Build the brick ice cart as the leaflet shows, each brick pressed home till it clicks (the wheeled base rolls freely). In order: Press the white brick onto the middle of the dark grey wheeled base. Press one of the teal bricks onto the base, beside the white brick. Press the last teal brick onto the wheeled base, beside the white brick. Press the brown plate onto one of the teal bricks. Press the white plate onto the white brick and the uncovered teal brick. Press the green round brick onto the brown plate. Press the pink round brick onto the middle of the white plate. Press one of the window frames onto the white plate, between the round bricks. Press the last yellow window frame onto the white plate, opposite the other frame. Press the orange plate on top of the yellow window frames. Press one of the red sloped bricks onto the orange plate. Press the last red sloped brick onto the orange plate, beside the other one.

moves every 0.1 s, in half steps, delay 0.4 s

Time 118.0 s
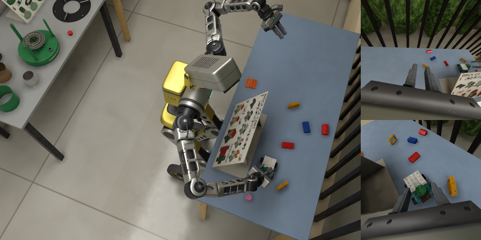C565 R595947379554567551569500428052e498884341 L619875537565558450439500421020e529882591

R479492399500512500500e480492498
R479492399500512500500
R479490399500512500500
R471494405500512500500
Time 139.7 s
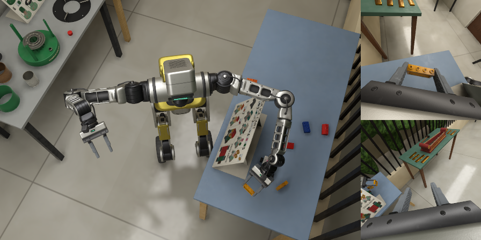C565 R405855373537557427410500456050e354875452 L566940352445567451434500575063e608878446

hold
hold
hold
hold
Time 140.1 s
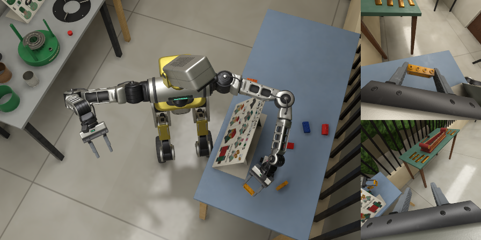C565 R405855373537557427410500456050e354875452 L566940352445567451434500575063e608878446

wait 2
L512500516500496500500
L528498535500490500500
L541496552500484500500
L549496563500482500500
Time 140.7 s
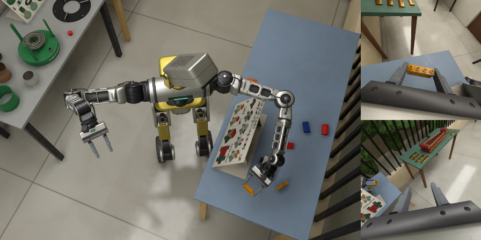C565 R405855373537557427410500456050e354875452 L566940352445567451434500575063e608878446

L558496575500480500500
L565496582500478500500
L567498588501476501500
L567498588501474501500
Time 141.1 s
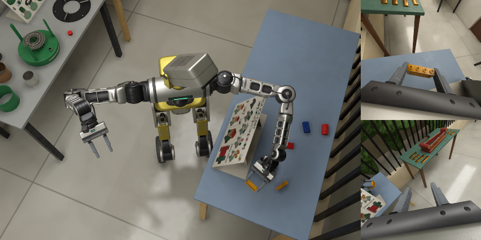C565 R405855373537557427410500456050e354875452 L573939360449567446427500569063e612877459

L567500585500476500500
L563504581500478500500
L551514565500480500500e477504572
L539524546500484500500
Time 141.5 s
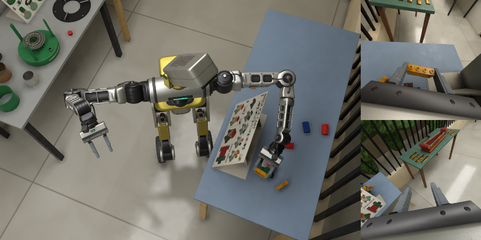C565 R405855373537557427410500456050e354875452 L587939378459567438417500555063e612877483

L522530523
L510530510501496501500
L503518500
L500508500
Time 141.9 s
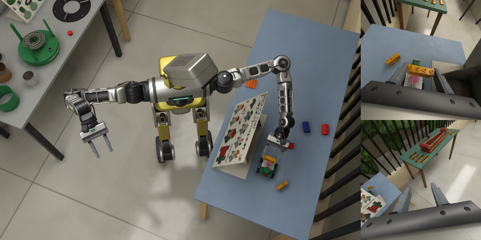C565 R405855373537557427410500456050e354875452 L599940394469567432409500541063e608877498

L500502500
hold
hold
hold
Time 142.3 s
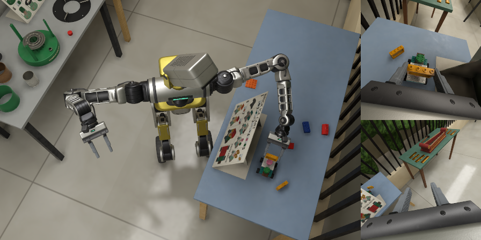C565 R405855373537557427410500456050e354875452 L601945396471567432408499539063e608878498

hold
L504500490
L510500479
L516500471
L519500465499500499500
L519500462
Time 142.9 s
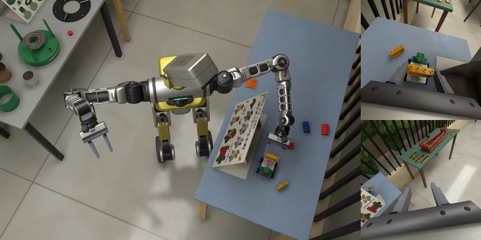C565 R405855373537557427410500456050e354875452 L601945395471567432408500539063e608878497

L519502462
L518512469
L512522478
L497526491
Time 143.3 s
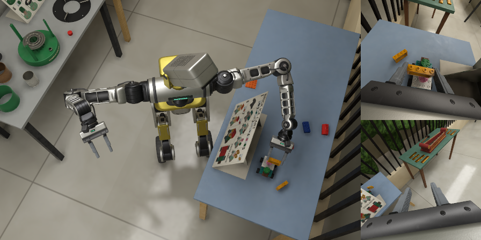C565 R405855373537557427410500456050e354875452 L605945388471567431408500539063e610878490

L482524504
L469516513
L466506516
L469500513
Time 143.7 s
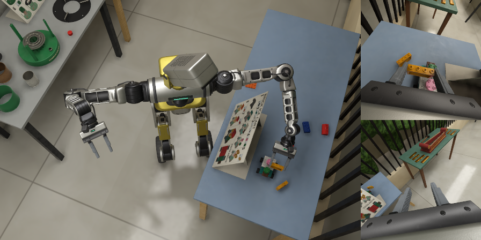C565 R405855373537557427410500456050e354875452 L607949383471567431408500539063e612878483

L476500509
L484502507
L489504505
L494506503
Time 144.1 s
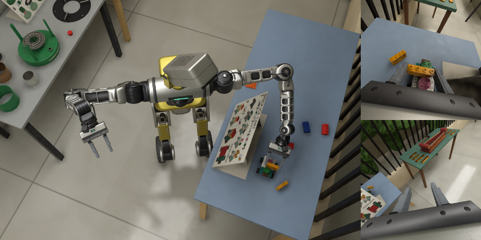C565 R405855373537557427410500456050e354875452 L600951386471567431408500539063e611878486

L497506500
L500506500
L500506500
L500506500
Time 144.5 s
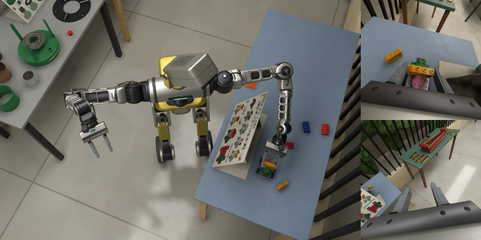C565 R405855373537557427410500456050e354875452 L598952387471567431408500539063e611877486

L500504500501500499500
hold
hold
hold
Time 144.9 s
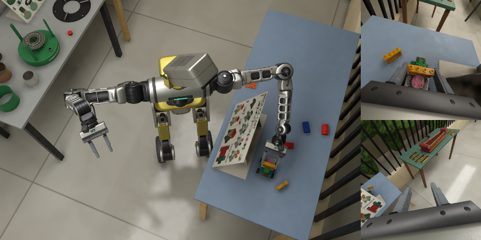C565 R405855373537557427410500456050e354875452 L598953387471567431408500539063e611878485

L500506500
L500510503
L498516504
L500520506504500502500
L500522506
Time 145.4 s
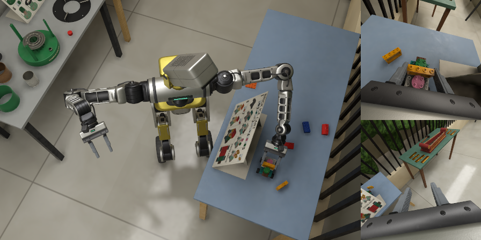C565 R405855373537557427410500456050e354875452 L598953387471567432408500539063e611878485

hold
hold
hold
L498512504
